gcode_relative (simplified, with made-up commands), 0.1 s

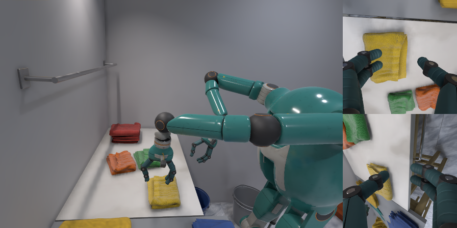R 416 -159 863, 60 15 -79, -80 0 -60, 36, tips 0 -27 145, 12 26 147, -12 26 147. L 630 78 907, 7 -6 -100, 100 0 7, 61, tips 0 39 145, 12 -38 146, -12 -38 147. Base. Camera 676 698 1356, -13 -95 -29, -99 11 6

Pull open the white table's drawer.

T1 G91 G1 X-10.2 Y-8.3 Z-13.1 A-0.1 B-3.3 C0.1 S35.6
T2 G91 G1 X0.0 Y0.0 Z0.0 A0.0 B0.0 C0.0 S61.3
